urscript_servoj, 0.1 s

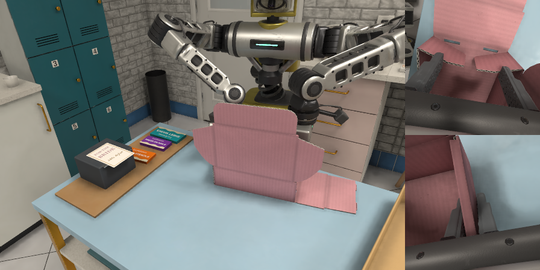R joints 108 10 -126 105 -120 57 -73, 489 -18 19, 56 3 -83, 4 -100 -1, 14. L joints 111 37 -118 94 -74 74 -37, 475 180 75, 2 0 -100, 100 3 2, 80. Torso joints 359. Base. Camera 1130 250 534, -77 -39 -50, -42 91 -6
servoj([1.8887, 0.1736, -2.2051, 1.8276, -2.0872, 0.9971, -1.2732]) # right
rq_move(222) # right
servoj([1.9403, 0.6444, -2.0585, 1.6491, -1.2962, 1.2887, -0.6431]) # left
rq_move(69) # left
set_torso([0.359])
set_base([0.000, 0.000, 0.0000])

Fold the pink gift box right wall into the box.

servoj([1.8829, 0.1663, -2.2208, 1.8371, -2.1367, 1.0149, -1.2321]) # right
servoj([1.9241, 0.6421, -2.0699, 1.6478, -1.3036, 1.2793, -0.6437]) # left
rq_move(68) # left
set_torso([0.357])
set_base([0.000, 0.000, 0.0001])
